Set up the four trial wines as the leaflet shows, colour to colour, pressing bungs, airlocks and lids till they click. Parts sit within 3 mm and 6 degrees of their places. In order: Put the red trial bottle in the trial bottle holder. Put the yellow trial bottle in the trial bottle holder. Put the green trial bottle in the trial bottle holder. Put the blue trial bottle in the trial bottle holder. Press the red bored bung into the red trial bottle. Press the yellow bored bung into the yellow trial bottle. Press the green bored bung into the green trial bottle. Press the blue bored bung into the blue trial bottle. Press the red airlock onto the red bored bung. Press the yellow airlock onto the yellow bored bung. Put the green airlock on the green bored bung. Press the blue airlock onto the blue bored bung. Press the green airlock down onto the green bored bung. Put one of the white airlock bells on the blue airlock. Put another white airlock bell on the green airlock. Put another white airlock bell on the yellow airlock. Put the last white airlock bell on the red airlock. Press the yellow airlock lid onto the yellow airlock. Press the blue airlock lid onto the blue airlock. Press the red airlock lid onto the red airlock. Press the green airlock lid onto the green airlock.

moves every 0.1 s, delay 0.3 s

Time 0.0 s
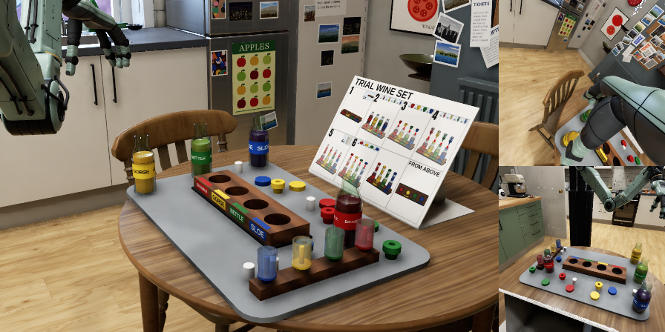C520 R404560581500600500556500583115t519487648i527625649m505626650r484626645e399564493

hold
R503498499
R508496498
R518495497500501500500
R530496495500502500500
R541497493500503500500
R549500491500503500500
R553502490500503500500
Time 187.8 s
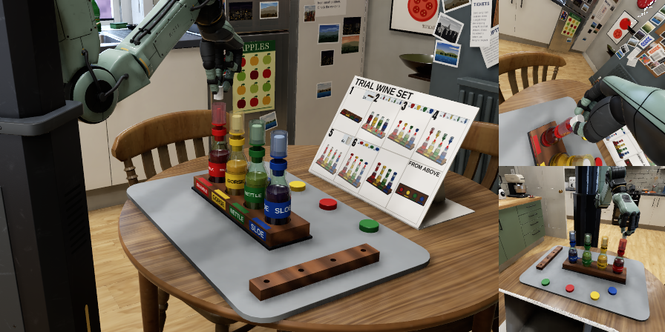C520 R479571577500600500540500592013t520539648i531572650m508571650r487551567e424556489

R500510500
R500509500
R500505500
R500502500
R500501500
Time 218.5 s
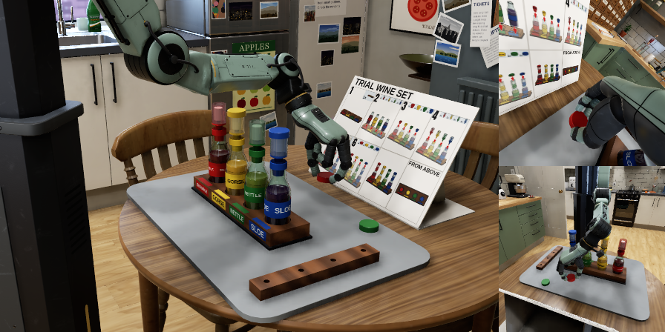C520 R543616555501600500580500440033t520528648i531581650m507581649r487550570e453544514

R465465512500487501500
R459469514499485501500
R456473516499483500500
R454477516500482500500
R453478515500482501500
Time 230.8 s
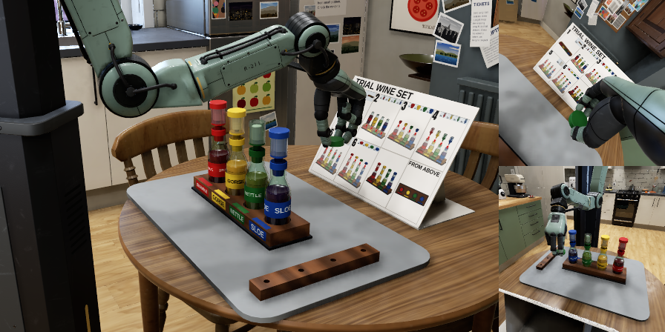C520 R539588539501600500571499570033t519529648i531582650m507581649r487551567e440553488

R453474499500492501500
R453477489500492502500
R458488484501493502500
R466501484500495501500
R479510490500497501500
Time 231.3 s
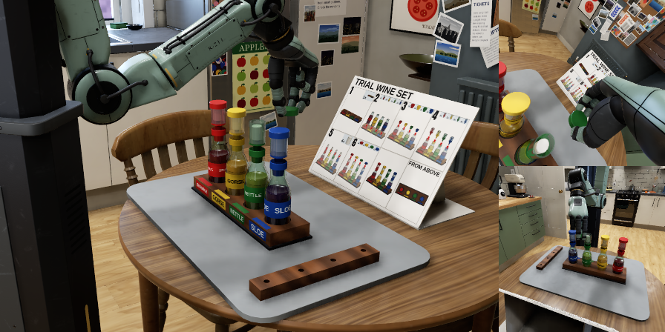C520 R517574544501600500562499579033t519529648i531582650m507581649r487551567e430555486

R492513497500498501500
R499510500
hold
hold
hold
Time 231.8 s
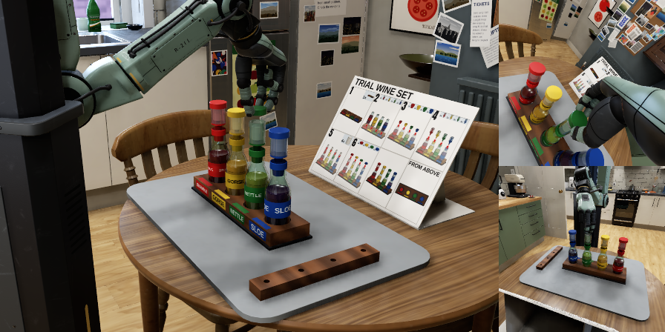C520 R501575537501600501555499583033t519529648i531582650m507581649r487551567e417556481

R499502498504500498500
R498505496509500495500
R498506496509500494500
R498505497506500495500
R499504500t502538487m500481493r500501500
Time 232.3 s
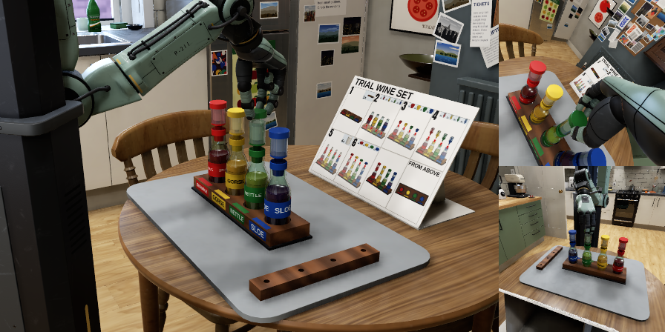C520 R502576537502600503555497583033t519529648i531582650m507581649r487551567e416556480

R501502502
R502501503498500501500
R502501503496500503500
R502502503493500505500
R502502503491500506500
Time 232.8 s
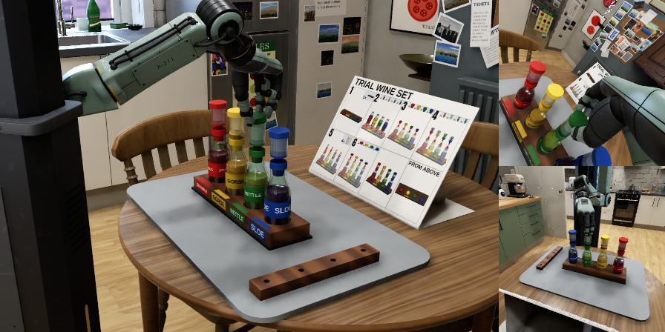C520 R501578537508599512554486583033t518529648i531582650m507581650r487552567e409556478

R502502501493500504500
R500502500
hold
hold
hold
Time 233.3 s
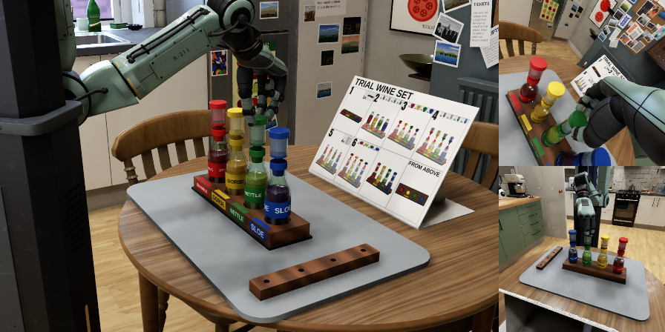C520 R502579538500600500555500584033t518529648i531582650m507581650r487552567e416556480

hold
R501506500
R500511500
R499509499
hold
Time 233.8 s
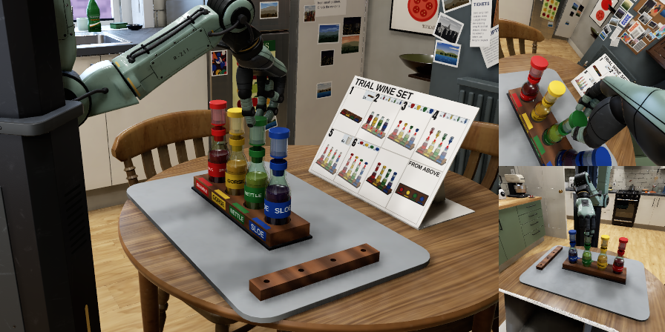C520 R502579537500600500555500584033t518529648i531582650m507581650r487552567e416556480

hold
R501503500
R500498499
R500498500t505538486i497479493
R500498500
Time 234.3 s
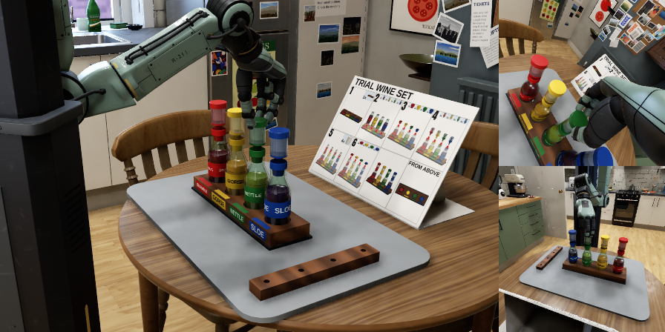C520 R502580537501600501555499584033t518529648i531582650m507581650r487552567e415556480

hold
hold
hold
hold
R500500500t503529491i498484495m500485494
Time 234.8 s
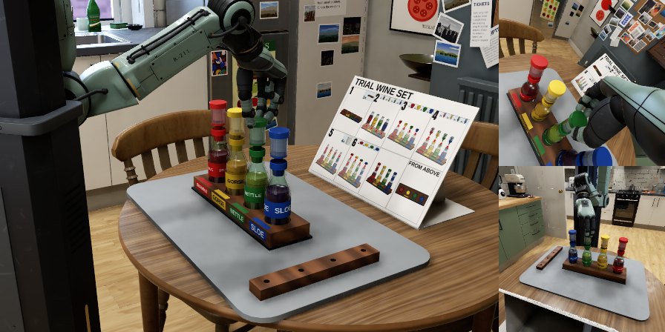C520 R502580537500600500555500584033t518529648i531582650m507581650r487552567e416556480

Rt501510498i499495499m500495498
Rt500499500i500501500m500501500
hold
R500496500i500501500m500501500
R500492500t500500499i500501500m500501500
R500488500t500498500i500503500m500503500
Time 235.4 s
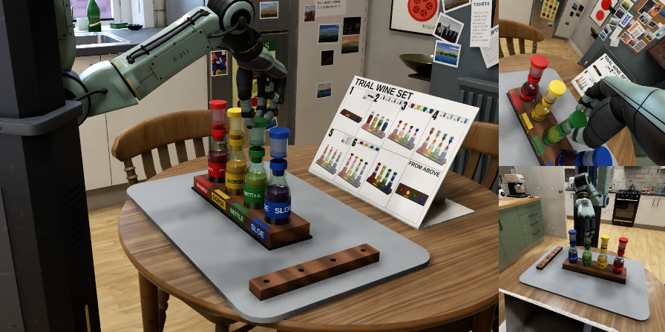C520 R502580537500600500555500584038t519526649i531583650m507582650r487552567e416556480

R498486501500501501500t500494500i500507500m500507500r500499503
R490482505500505501500t500492500i500509500m500509500r500499506
R481479511500508500500t501491500i500511500m501511500r500499506
R473486515500511500500t501491500i500510500m501510500r500499507
R469495517500514500500t501494500i500506500r500499506
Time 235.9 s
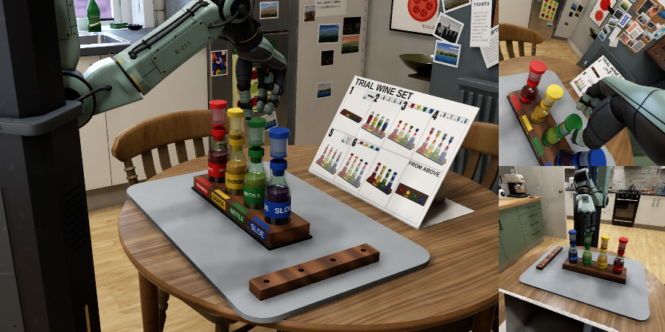C520 R501574538500600500556500583046t518523648i531588650m507587650r487551569e418556481

R469500517500514500500i500502500r500498505
R470503516500513500500r500499503
R471505516500512500500
R472506516500512501500
R472506515501512501500
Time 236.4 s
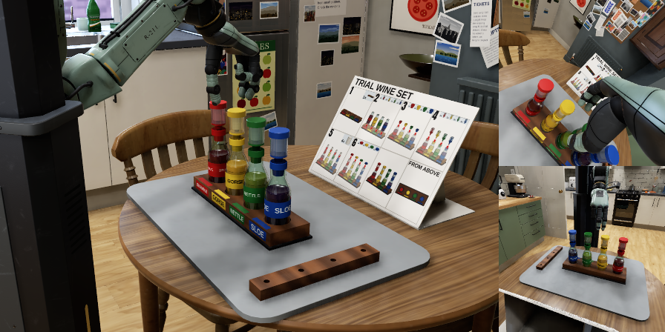C520 R486570546500600500574500567066t520513648i531599650m508599650r487549578e411556476

R472506515501512500500
R471508515500512500500
R471510516500513501500
R471511517500513501500
R469518518500513501500
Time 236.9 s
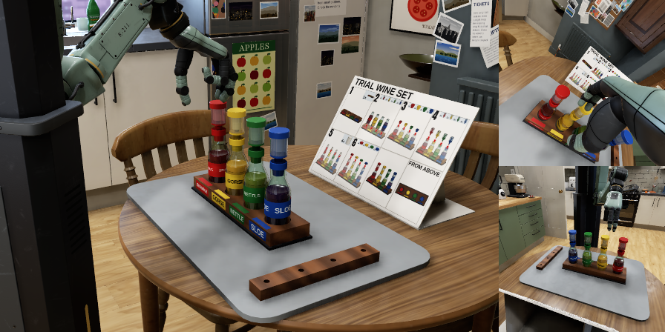C520 R470573555501600500588499548067t520513648i531599650m508599650r487549579e410555469

R466527519500514501500
R468536517500514501500
R474543514500512501500
R483549510500508501500
R490553506500504501500
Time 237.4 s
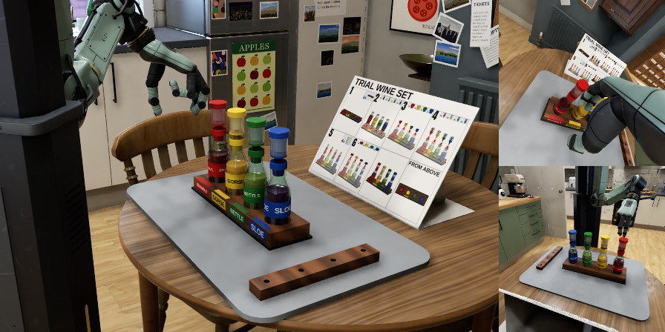C520 R453583564501600500597499523067t520513648i531599650m508599650r487549579e415556472

R495551502
R498546500501500501500
R500535499
R501522499
R500511500
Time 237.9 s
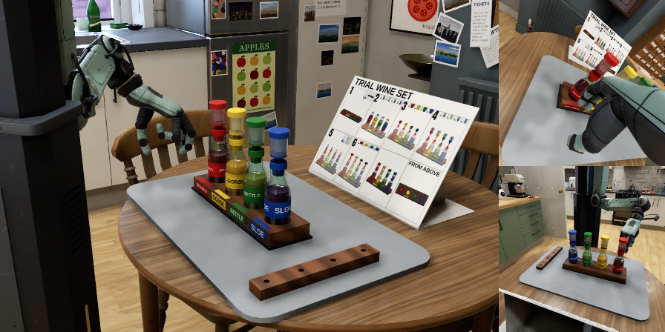C520 R446611568501600499599500512067t520513648i531599650m508599650r487549579e417556475

R500504500
hold
hold
hold
Rt507504501i500505500m500501500
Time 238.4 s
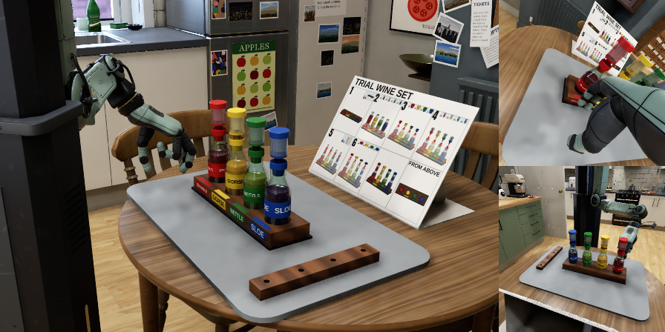C520 R446619568500600500599500512067t520513648i531599650m508599650r487549579e417556474

Rt540525498i501524497m500517502r500499510
Rt562553482i502548487m499547497r498513544
Rt557576460i503559473m498570482r493565563
Rt519583446m498560476r491617531
Rt488563456i501521483m498533480r493606498
Rt486532476i500507494m499512489r497560477
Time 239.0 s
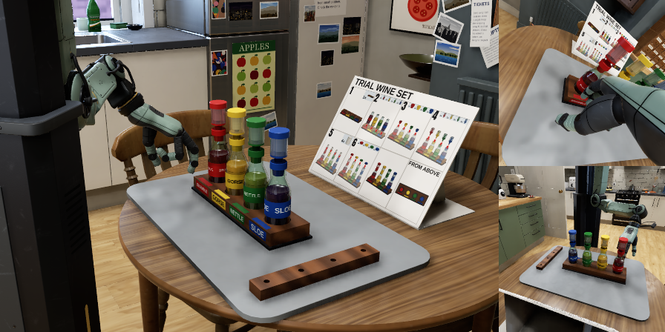C520 R446619568500600500599500513067t571547641i533634643m508631651r486551608e417556474

Rt495508493i500504496m499504495r500515489
Rt496495507i502498502m500468519r501493505
Rt489486517i502484513m500401516r504434522
Rt477480521i503476517m501374469r508385490
Rt472479515i500473517m501407434r508394443
